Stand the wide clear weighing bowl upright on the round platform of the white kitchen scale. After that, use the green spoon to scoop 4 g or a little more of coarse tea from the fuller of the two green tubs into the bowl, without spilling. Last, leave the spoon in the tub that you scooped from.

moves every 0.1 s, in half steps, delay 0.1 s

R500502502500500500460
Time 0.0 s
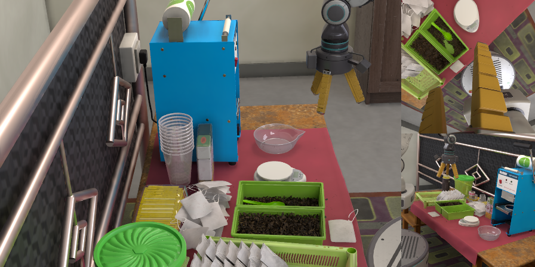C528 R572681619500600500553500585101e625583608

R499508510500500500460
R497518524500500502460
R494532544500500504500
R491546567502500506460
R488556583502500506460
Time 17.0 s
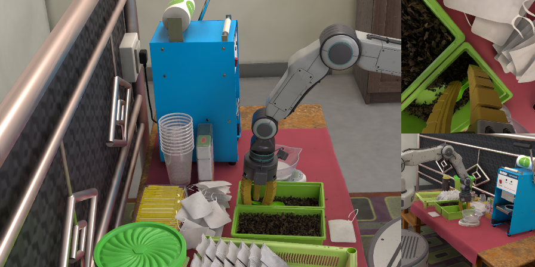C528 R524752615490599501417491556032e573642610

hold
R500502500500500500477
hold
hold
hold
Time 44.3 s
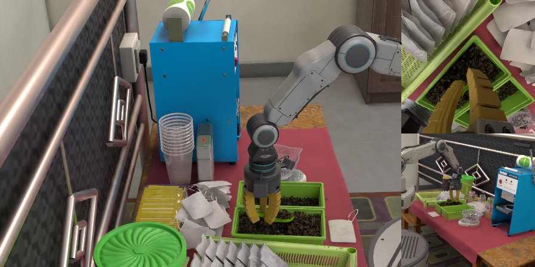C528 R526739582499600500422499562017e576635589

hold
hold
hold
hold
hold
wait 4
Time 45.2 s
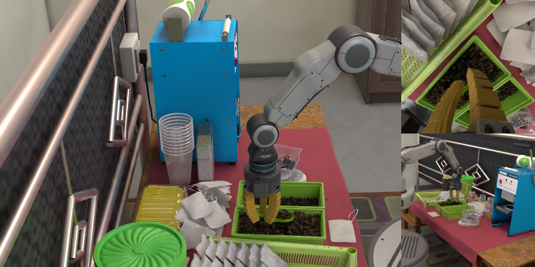C528 R526739582499600500422499562017e576635589

hold
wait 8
R500488504
R500472508
R501462528500504502500
R501464552500508504500
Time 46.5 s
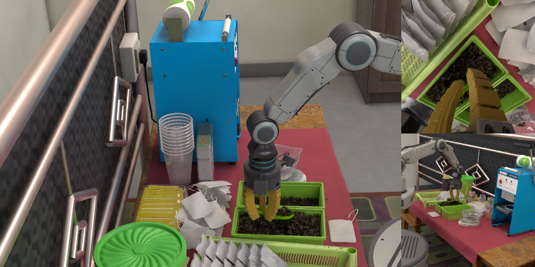C528 R526736582499600500422499562017e576633590

R500476576500512504500
R501490590500514504500
R501498598500516504500
R499498600500516506500
R499500600500516506500
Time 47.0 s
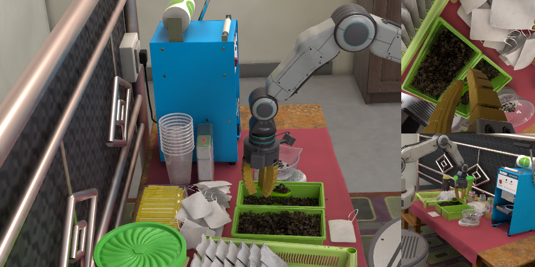C528 R526731602495600500429496570017e578627602

R499500598500514506500
R499500598500514506500
R501498598502514506500
R501498600502514504500
R499498600502514504500
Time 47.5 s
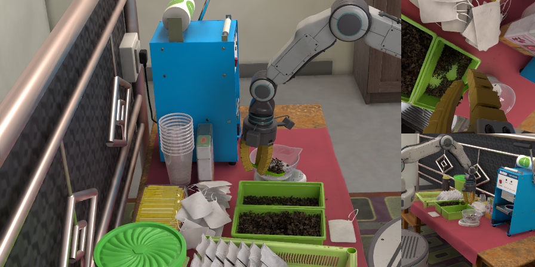C528 R525730628490599502440492579017e580626617

R499500598502514506500
R501500594502512506500
R502500582505510510500
R503498564507508518500
R504498540511506525500
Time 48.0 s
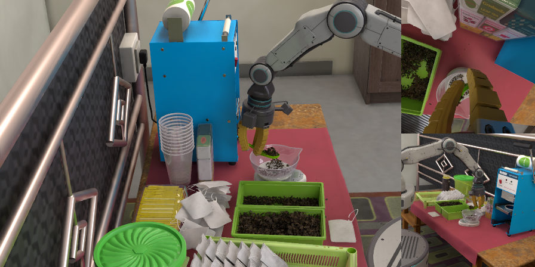C528 R524729652485599506450487586017e582630630

R503498520514502531500
R504498506516500535500
R504498502516500535500
R502496500516500535500
R502496498516500535500
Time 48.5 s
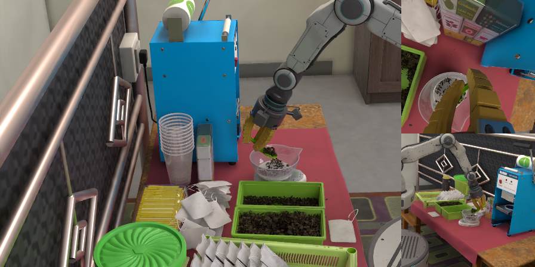C528 R525729657459589518459464584017e587622631

R504494498516500537500
R506494498516500537500
R506492498516500535500
R506490498516500535500
R508490498516500535500
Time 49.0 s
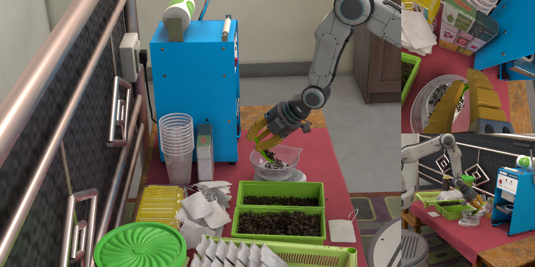C528 R526727657433568529474442577017e586623631

R508488498516500535500
R508490498514500531500
R506494498511500525500
R504496500507500516500
hold
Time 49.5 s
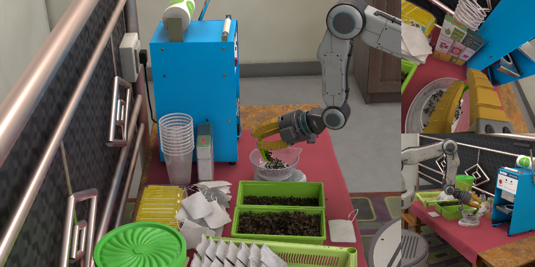C528 R529724656417543536493428569017e582633633

hold
hold
hold
hold
hold
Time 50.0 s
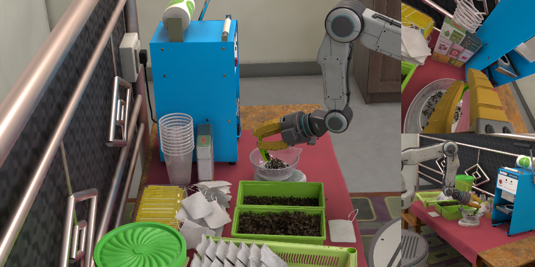C528 R529724656416540536494427568017e582634633

hold
hold
R494488504495500490500
R490472505489500481500
R490462495485498473500
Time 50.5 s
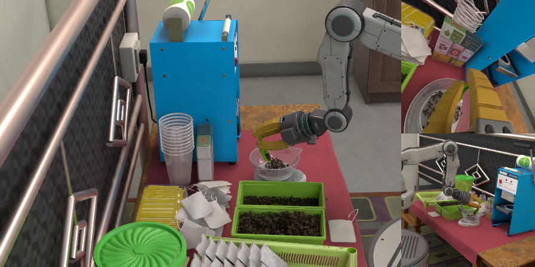C528 R528723656417543536493428569017e583632633

R491464478484496469500
R491482446484490471500
R494504416487486477500
R495518398487484479500
R494520388487482479500
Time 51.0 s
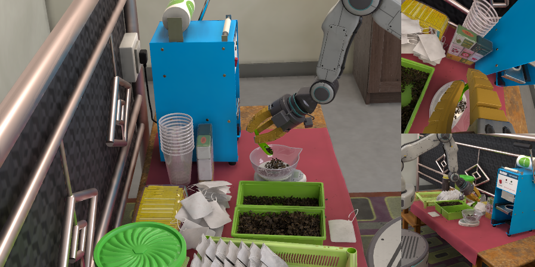C528 R526716646429566525472441576017e589615624

R494520384489480479500
R494522384491480478500
R492520384491482476500
R494520384491482476500
R494520384493480476500
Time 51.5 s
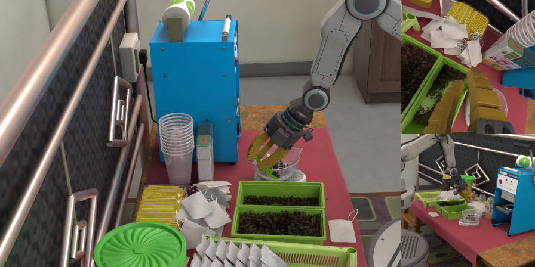C528 R525722617441581507449456574017e587613609

R494522384495480476500
R496524386497482474500
R499530396499484474500
R498550424501488474500
R502568456501494472500
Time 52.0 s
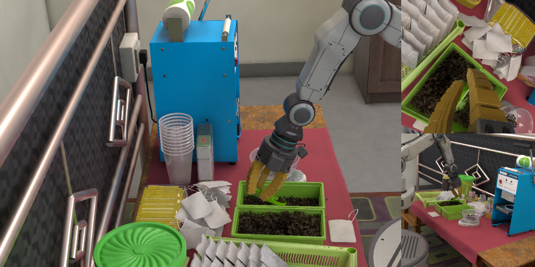C528 R523727588461592496429473565017e584617594

R505572480501498476500
R506562494501498482500
R504546500501500490500
R504530500500500496514
hold
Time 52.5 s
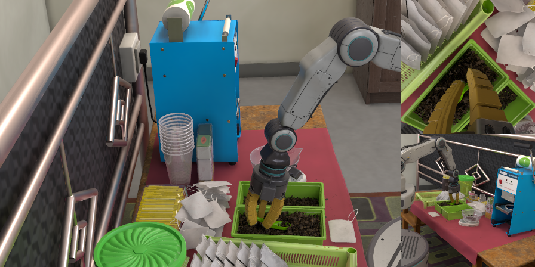C528 R524743582480598497423486563017e577632590

R502506502500500500500
hold
hold
hold
hold
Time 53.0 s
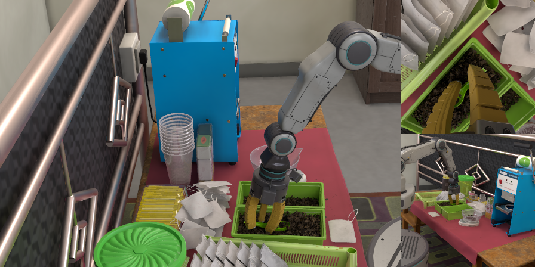C528 R525745582480598497423486563031e576633589

hold
R500488502
R500472502
R500450502
R500434502500498500538
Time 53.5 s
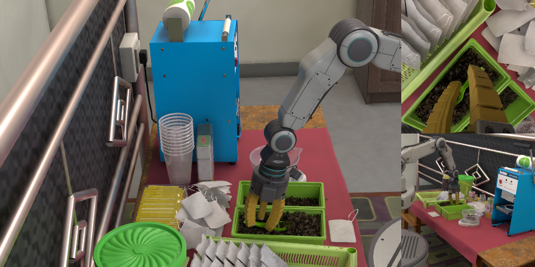C528 R525742582480598497423486563031e577631590

R500418502
R500412502500500500500
R500416500
R500426500
R500446500
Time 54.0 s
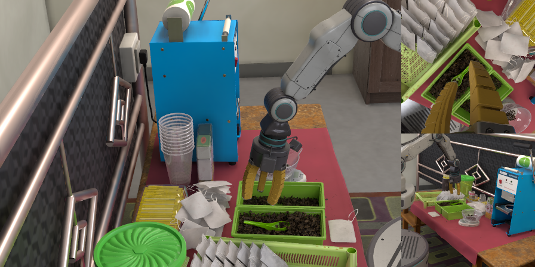C528 R524721582479598497423486562051e585616591

R500464502
R500484502
R500496502
hold
hold
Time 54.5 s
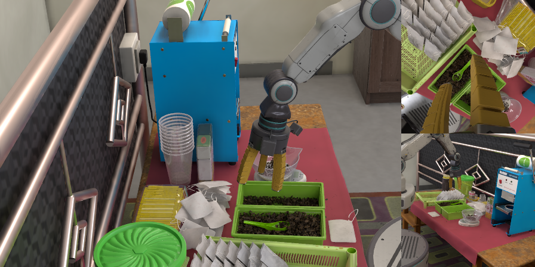C528 R525712582480598497423486562070e588611591

hold
hold
hold
hold
hold
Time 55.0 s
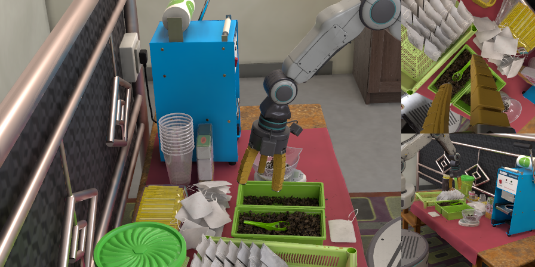C528 R525712582480598497423486562070e588612591

hold
hold
hold
hold
hold
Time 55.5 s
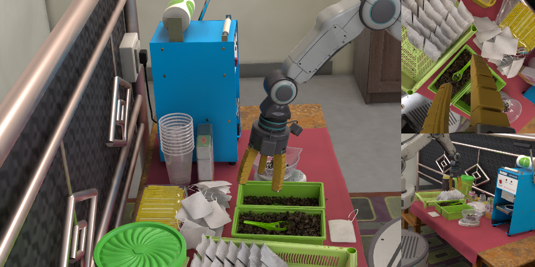C528 R525712582480598497423486562070e588612591

hold
hold
hold
hold
hold
